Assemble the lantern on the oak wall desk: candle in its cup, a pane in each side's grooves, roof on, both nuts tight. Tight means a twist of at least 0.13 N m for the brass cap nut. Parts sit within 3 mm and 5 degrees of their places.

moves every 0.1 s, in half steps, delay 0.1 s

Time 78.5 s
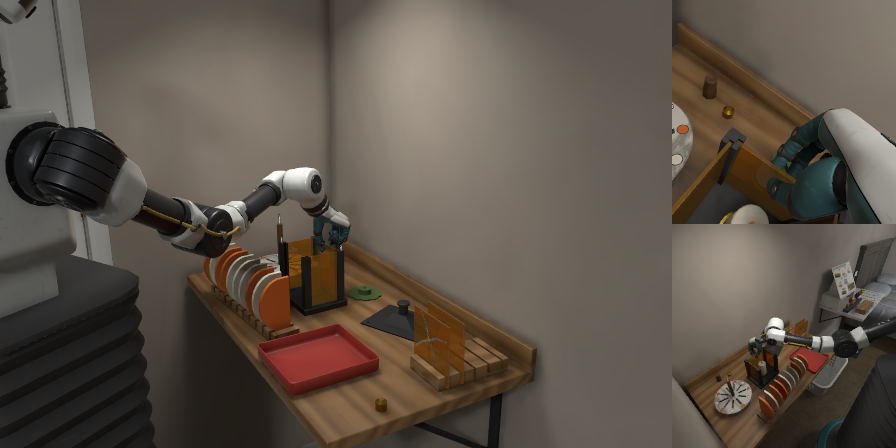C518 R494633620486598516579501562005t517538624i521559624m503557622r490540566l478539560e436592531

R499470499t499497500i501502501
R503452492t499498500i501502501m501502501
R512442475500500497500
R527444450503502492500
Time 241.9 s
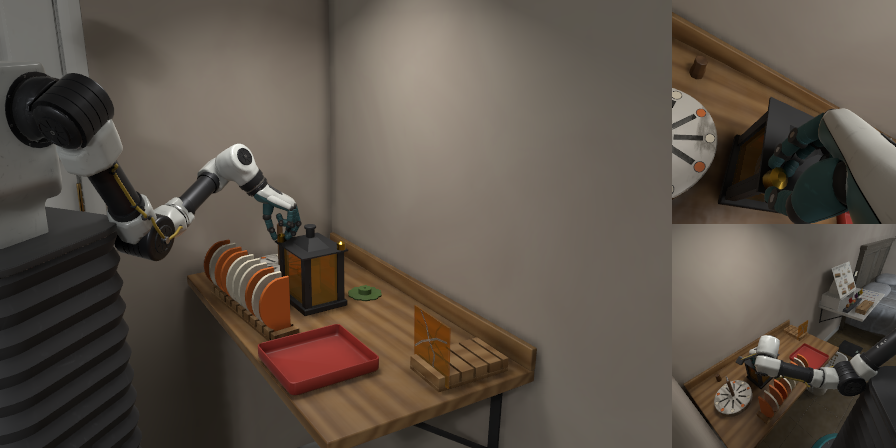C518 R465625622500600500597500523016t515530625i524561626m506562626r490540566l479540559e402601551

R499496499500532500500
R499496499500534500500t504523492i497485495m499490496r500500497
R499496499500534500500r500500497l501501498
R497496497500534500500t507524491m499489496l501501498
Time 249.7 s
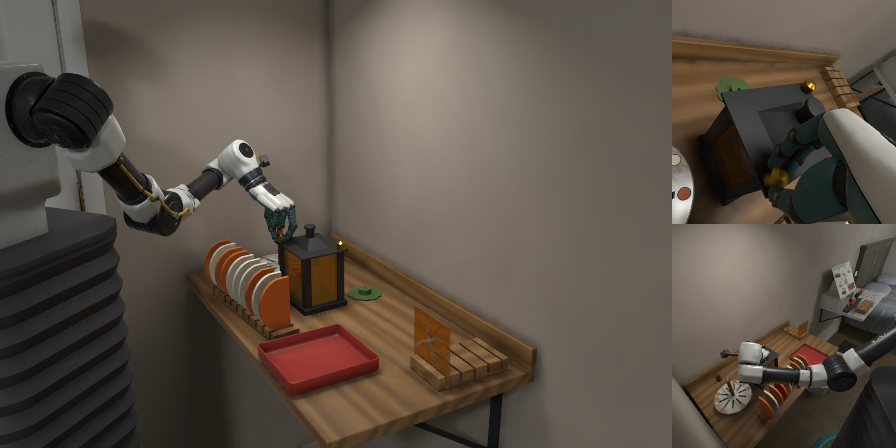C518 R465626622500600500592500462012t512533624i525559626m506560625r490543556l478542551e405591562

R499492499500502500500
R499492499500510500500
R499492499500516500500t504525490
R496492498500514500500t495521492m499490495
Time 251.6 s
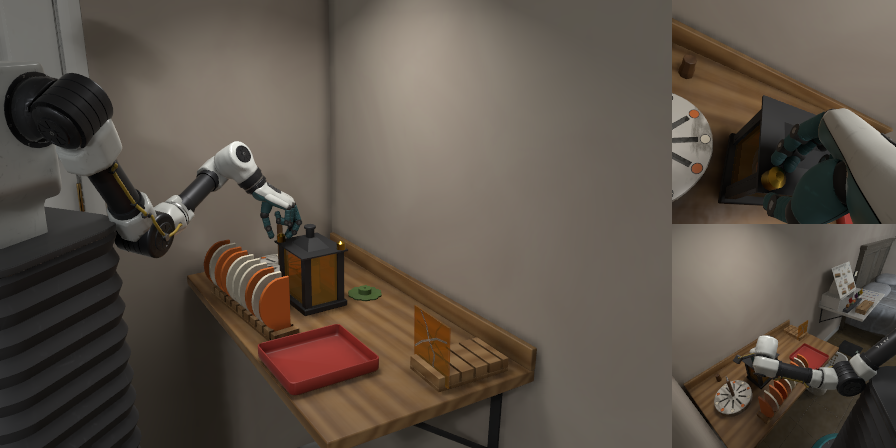C518 R465624622500600500598500520028t513524624i523566626m506567625r490540564l478540557e402600551

R496498501500498500500t502503500r500500502l501500501
hold
hold
R497500497t500505500i500494500m500495500l500499501
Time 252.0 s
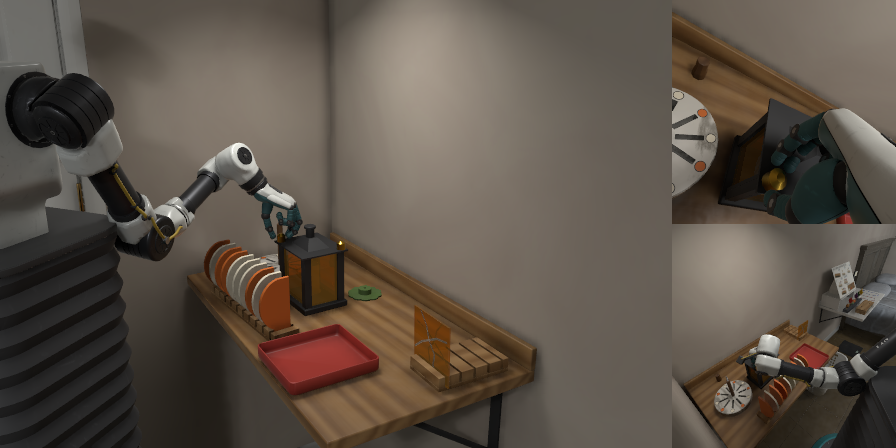C518 R465624622500600500597500525024t515527624i523566626m506566625r490540566l479540558e402601550

R497504497
R497502500500502500500t500505500i500494500m500495500
R497498500500506500500t500500499i500498499m500495500
R497496500500518500500t501508498i499495498m500497499
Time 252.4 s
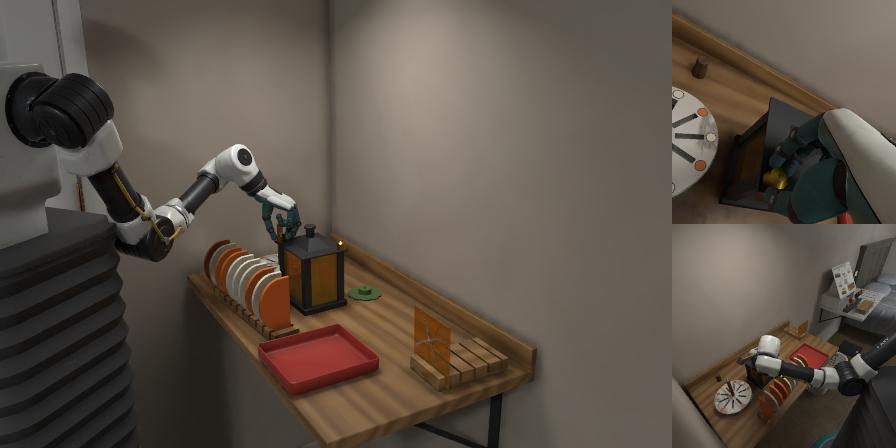C518 R465625622500600500597500525017t515530625i524562626m506562625r490540566l478539559e402601550

R497498500500528500500t502520493i498490496m500492496r500500497l501500498
R497496500500532500500t503525492i498488496m499491495
R496496498499532499500t504523492r500500497l501501497
R497496500499532499500m499490495r500500497
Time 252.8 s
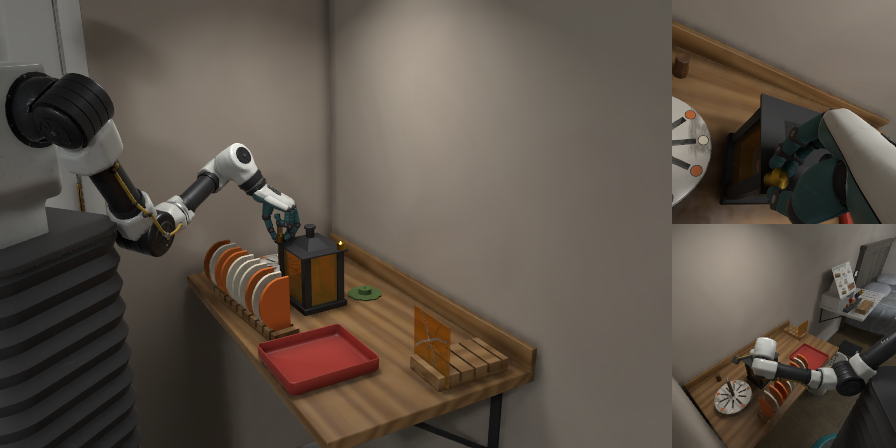C518 R465625622499600500600501508014t513532624i524560625m506561625r490540564l479539558e402599553

R499496499500534500500t506522492i498488496r500500497l500500498
R499494499501534499500t508524490i497487495m500488494r500500497l500500498
R499494499500532500500t509528489i497486495m500487494r500500497l500500498
R499494499500520500500t510530487i496484494m500486493l500501498
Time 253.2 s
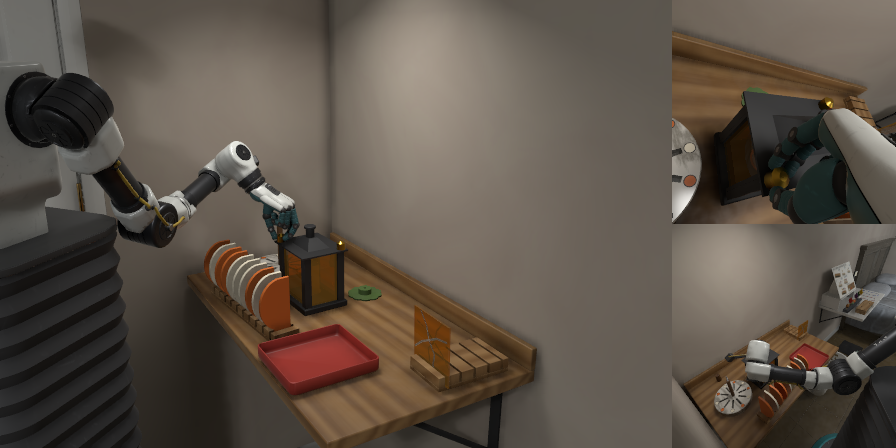C518 R465626622500600500599500484013t511533624i524559625m506561625r490540561l479540555e403595557

R499494499t511530487r500501497l500501498
Rt512530487l500501498
Ri497484493l500501498
Rt513530487i497483493r499501499
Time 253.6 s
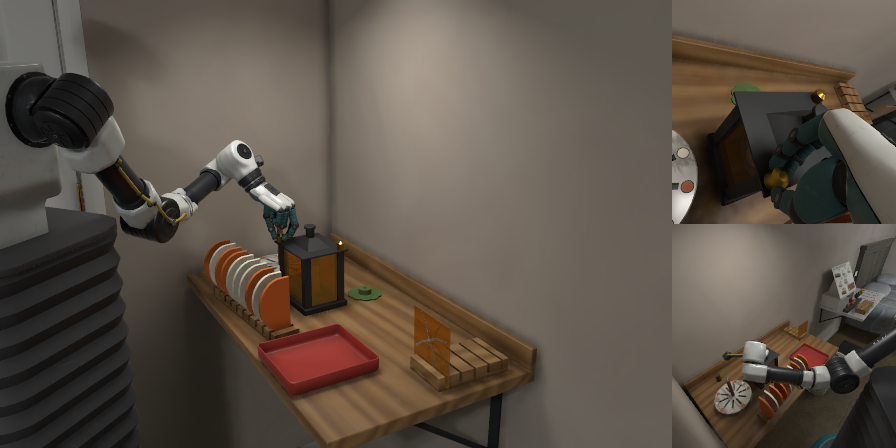C518 R465626622500600500597500476012t510533623i524560626m506560625r490541557l478541552e403594559

R499494499500506500500
R497494500500514500500
R497494500500518500500t514530487r500502499
R497494500500516500500
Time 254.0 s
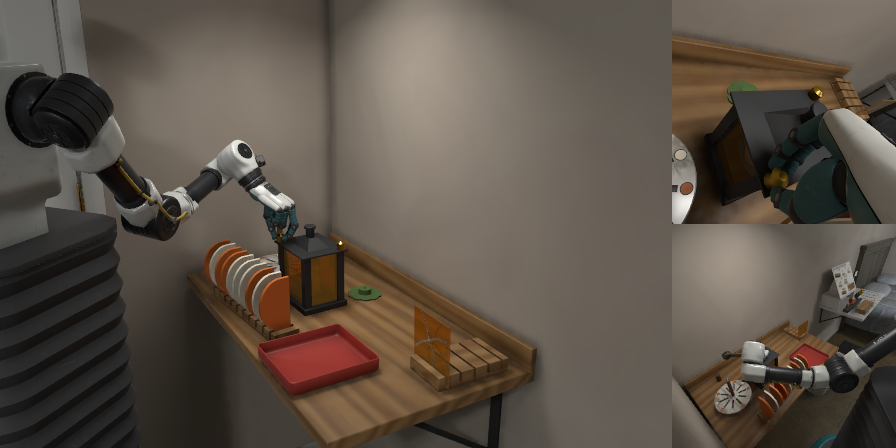C518 R465626622500600500595500469012t511533624i524559625m506561625r490542556l478542551e404592560

R499494499500512500500
hold
hold
R497494497501508499500
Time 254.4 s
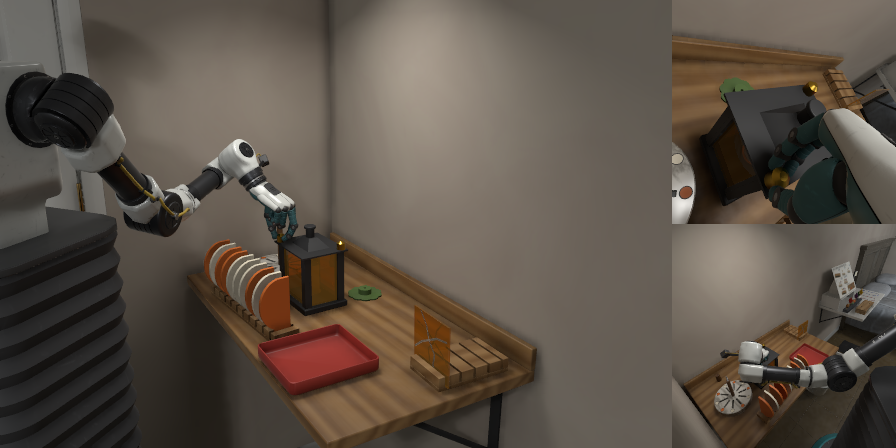C518 R465626622499600500593500464013t512533624i524559625m506561625r490543556l478542551e404591561

R497494497500514497500t514530486
R497494497499512499500
hold
hold
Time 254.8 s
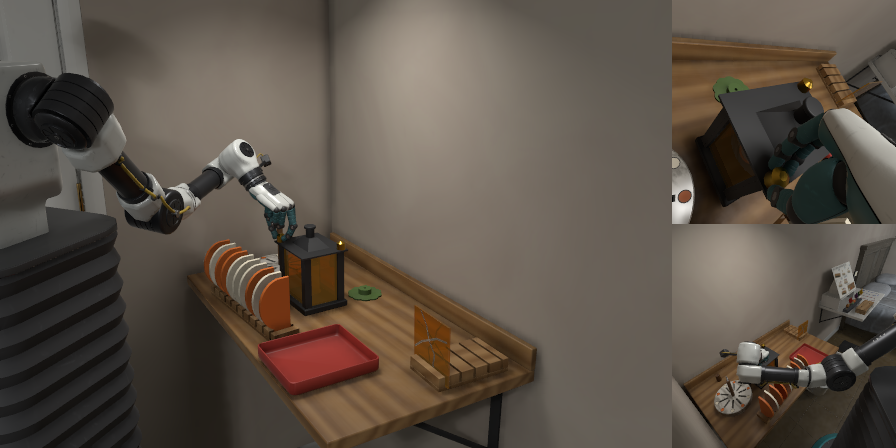C518 R465626622500600499591500458013t514532624i524559626m506561625r490543556l478542551e405590562

R497492497500488500500t505523491i497487495m499489495
R494490497500476500500t494501501i500497499m500497499
R489492500501472501500t491481507i502506502m500505502
R489496500501472501500t491479506i501508501m501508501
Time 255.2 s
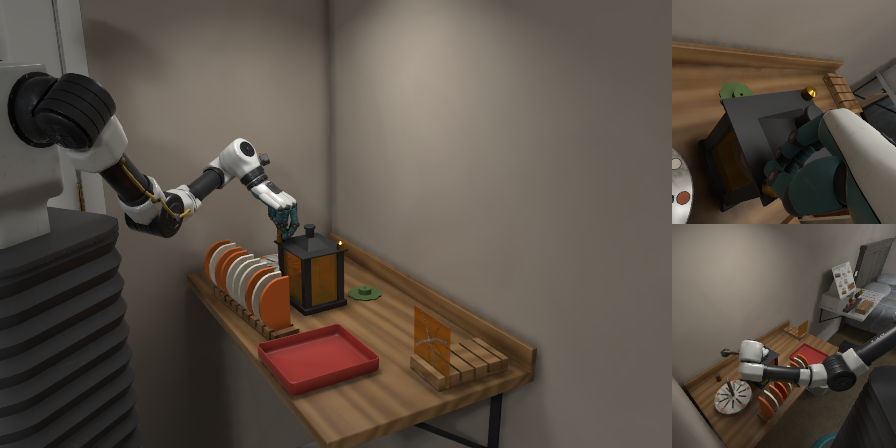C518 R466624622501600500595499467000t527548619i523556624m506557623r490543556l478542551e405592561

R490502498499474501500t491480505i501508501m500509501
R494498497499476501500t488475501i500517500m500518500r500498503l500498504
R499482499500484500500t492468499i500524500m500525501r500499503l500499503
R500462500501494499500t496477500i499522500r500498506l501498506
